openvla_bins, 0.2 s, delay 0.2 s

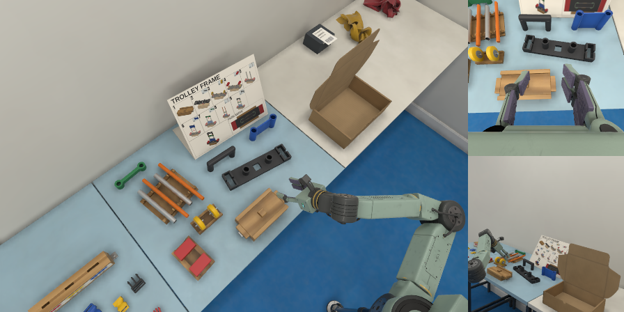R 190 118 1013, -48 -10 87, 76 -55 35, 60. Base. Camera 1142, 3 -46 -89

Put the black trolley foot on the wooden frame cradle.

127 110 165 136 128 139 127 128 128 128
